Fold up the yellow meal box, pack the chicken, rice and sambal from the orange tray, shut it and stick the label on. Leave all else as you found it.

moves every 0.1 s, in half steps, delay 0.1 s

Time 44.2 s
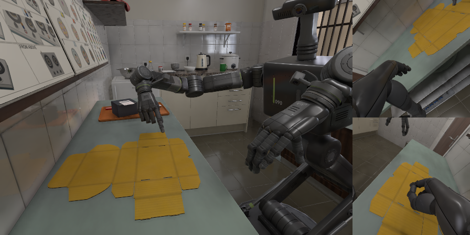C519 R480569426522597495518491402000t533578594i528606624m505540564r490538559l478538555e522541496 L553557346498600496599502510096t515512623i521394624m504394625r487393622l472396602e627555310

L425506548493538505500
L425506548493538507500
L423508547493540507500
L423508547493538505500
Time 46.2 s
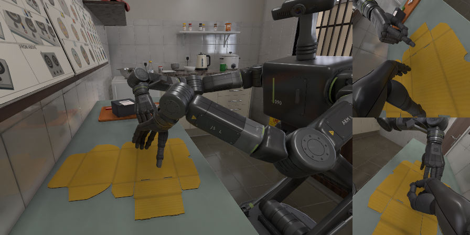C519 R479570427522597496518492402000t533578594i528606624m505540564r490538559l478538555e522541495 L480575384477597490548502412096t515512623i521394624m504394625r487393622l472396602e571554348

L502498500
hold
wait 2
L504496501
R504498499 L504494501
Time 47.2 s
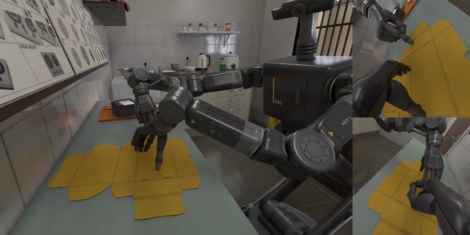C519 R479570426522597496518492402000t533578594i528606624m505540564r490538559l478538555e522541495 L480577384476597490548502412096t515512623i521394624m504394625r487393622l472396602e571555348

L502510498
R504496501 L504522499
L504526499
L502518498
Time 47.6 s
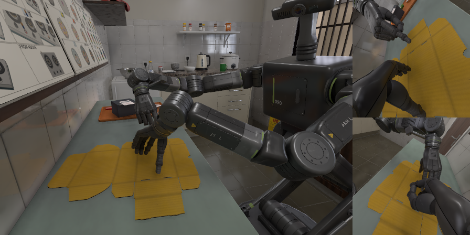C519 R479570426522597496519492402000t533578594i528606624m505540564r490538559l478538555e522541495 L480580384477597490548502412096t515512623i521394624m504394625r487393622l472396602e571556348

L502514498
L502510500
L502506500
hold
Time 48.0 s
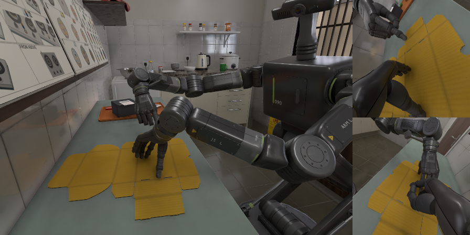C519 R479570426522597496518492402000t533578594i528606624m505540564r490538559l478538555e522541495 L480583384476597490548502412096t515512623i521394624m504394625r487393622l472396602e572558348

hold
L502504500
L502508498
L502508498
L502508498500500500500
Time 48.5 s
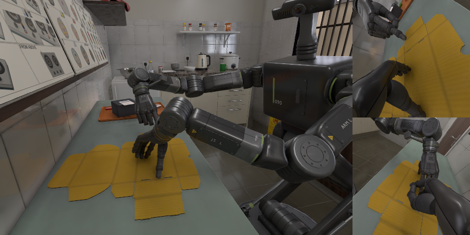C519 R479570426522597496518492402000t533578594i528606624m505540564r490538559l478538555e522541495 L480583384476597490548502412096t514513623i521394624m504394625r487393622l472396602e572558348

hold
Lt502498501
hold
L502510498
L506512499
L525514505500498500500t502497501i501500500
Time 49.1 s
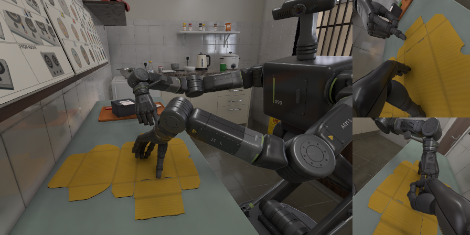C519 R479570426522597496518492402000t533578594i528606624m505540564r490538559l478538555e522541494 L480583384476596489548502412096t514514623i521394624m504394625r487393622l472396602e572558349

L549512512500494500500t503497501
L569512520500492498500t506497501
L577512522500492498500
L581512525503492496500t509497502
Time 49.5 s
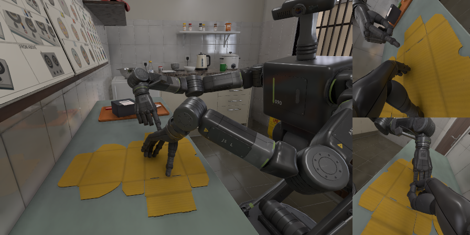C519 R479570426522597496519492402000t533578594i528606624m505540564r490538559l478538555e522541494 L489583387476596488552502414096t510513622i520393624m504393625r487393622l472396602e577563344

L579512524503492496500t510497502i502502501
L577512524501492496500t511497502
L577512522500492498500t512497502i502502501m501502501
L569512520503492496500
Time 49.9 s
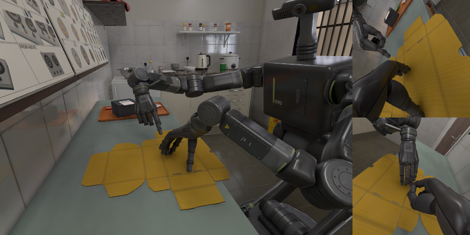C519 R479570426522597496518492402000t533578594i528606624m505540564r490538559l478538555e522541494 L504583392476596486556502417096t512512623i520393624m504393625r487393622l472396602e585569339

L560512518503494496500t511497501i503503501
L550512514501494496500t512497501
L542514513
L527514508502496498500
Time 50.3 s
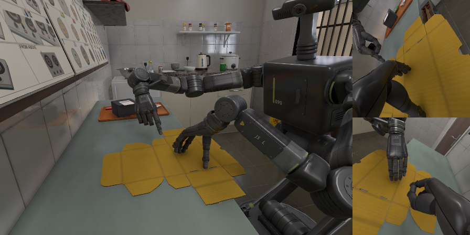C519 R479570426522597496518492402000t533578594i528606624m505540564r490538559l478538555e522541494 L515583395477596485560502420096t515513622i521394624m504394626r487393622l472396602e590572337

Lt510495502m500501500
hold
Li501503501
L506510501t506495502i500509502m500503500r500503500l500502501
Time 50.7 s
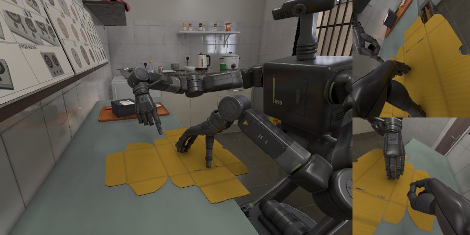C519 R479570426522597496518492402000t533578594i528606624m505540564r490538559l478538555e522541494 L516583395477596485561502421096t514513623i522394624m504394626r487393622l472396602e591572336

L506488501504500499500t502491502i500514502m500508500r500508500l500506503
L508464500508502502500t501487502i500517502m500511500r500512500l500508504
L515450499513504509500t499489501i500514501m500511500r500512500
L526452501518504514500t498489500i499510500m500511500r500512500l500504502
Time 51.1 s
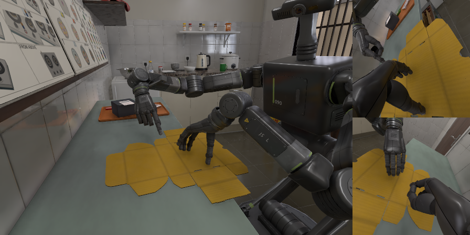C519 R479570426522597496518492402000t533578594i528606624m505540564r490538559l478538555e522541494 L517579395477597489560505420082t516503625i521408626m504403626r488403622l472402606e591572336

L538468502525506517500t499490500i500510500m500512500r500512500l501507503
L547482501529508520500t500490500i500510500m500512500r500512500l501512503
L553490503530510521500t500490500i500503500m500512500r500511500
R503502496 L552492505530510521500t500491500i500504500m500505500r500505500l500508501e588532477
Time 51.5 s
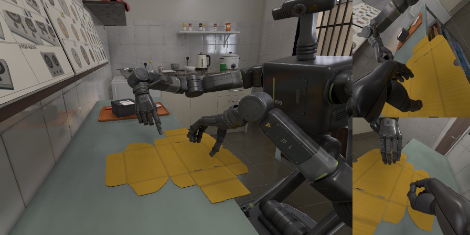C519 R479570426522597496518492402000t533578594i528606624m505540564r490538559l478538555e522541495 L525573397464593507554527420057t515491625i521420626m504417626r488418622l473413609e600575331

R508516481500498500500 L550494504530510521500t500502500m500500499r500503500l500504500
R514532464500496498500 L552494507530510521500t501488498i500511498m500504499l500504500
R518542453500496498500 L556500514530508521500t500500499i500501500m500503500l500500499
R516546450500496498500 L562508525529508520500t500497500i500499500r500501500l500502500
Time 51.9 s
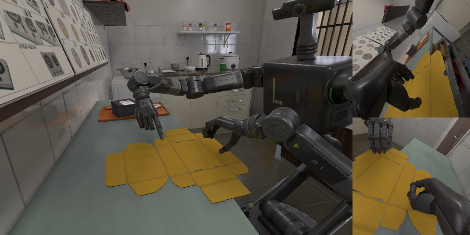C519 R481574421523597497520492402000t533578594i528606624m505540564r490538559l478538555e522542492 L535571399452583530542551425044t515483624i521427625m504422625r488422622l473419610e619581327

R515542456 L565512534529508520500
R514538464500498500500 L564514536529508518500
R508530479 L557520532527506518500
R506524491 L547530528523502517500
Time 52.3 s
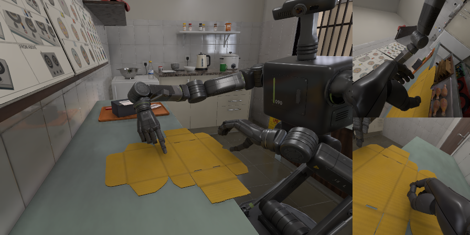C519 R484583412524597497522492403000t533578594i528606624m505540564r490538559l478538555e523546484 L548573405444567548530571436045t515484625i521423626m504424625r488423622l473421610e639587330

R502518498 L527546520515494517500
R502518500 L505558513509488514500
Ri500503498 L484546509502484511500
R502510502i499503498 L469524510499484506500
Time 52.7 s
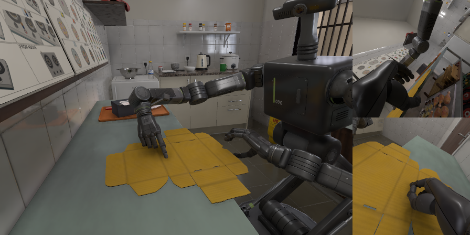C519 R484586412524597496522491403000t533578594i529607624m505540564r490538559l478538555e524548483 L551583409434555551525580446045t515484625i521423626m504424625r488423622l473421610e655592338

Ri499503497 L463506509497484504500
Ri499504497 L468496508498484502500
Ri499503497 L481480504
Ri499502497 L495462503
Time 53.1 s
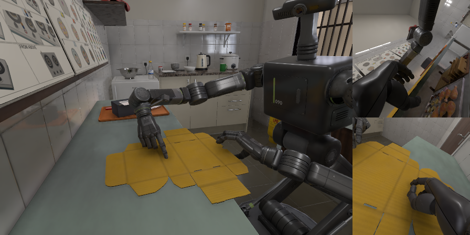C519 R484587412524597496522490403000t533578594i530611621m505540564r490538559l478538555e524548483 L544584411428554543529580447045t515484625i521423626m504424625r488423622l473421610e653597344

Ri498499498 L500440500
Ri498500498 L496422499e461518523
Ri498499499 L484410497e436518522
Ri498498501 L476410495e418512512
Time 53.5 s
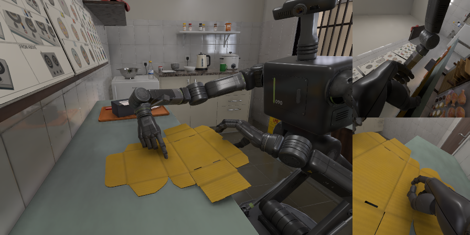C519 R484587412524597496522491403000t533578594i529613618m505540564r490538559l478538555e524548483 L543571410427554542529580447045t515484625i521423626m504424625r488423622l473421610e647600348

L467410491t500499499e404500501
Ri499497503 L458414487e395490495
L450420484
Ri498496503 L443428480
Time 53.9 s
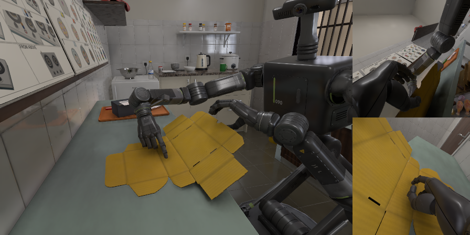C519 R484586412524597496522490403000t533578594i529613618m505540564r490538559l478538555e524548483 L535553408428554542529580447045t516484624i521423626m504424625r488423622l473421610e628600349

L437434479t499498500
L431442478
Ri498495502 L431452478
Ri498495503 L437462479
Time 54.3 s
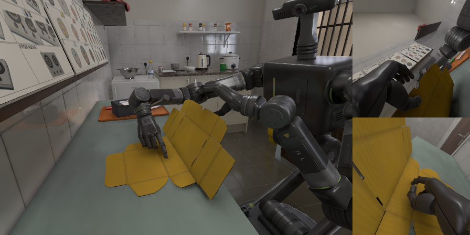C519 R484586412524597496522490403000t533578594i529612619m505540564r490538559l478538555e524548483 L521541404428555542529580447045t516484624i521423626m504424625r488423622l473421610e609593346

L462476486t498498500
Ri498495503 L487490495
Ri498494503 Le498506510
Ri498493503
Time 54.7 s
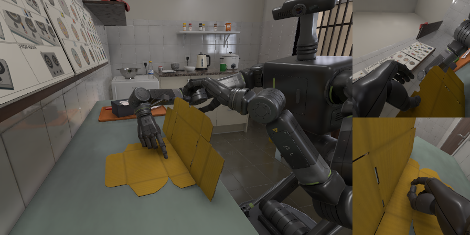C519 R484586412524597496522490403000t533578594i529611621m505540564r490538559l478538555e524548483 L514537401428555542529580447044t515482624i521423626m504424625r488423622l473421610e601587344

Lt499500500
hold
hold
hold
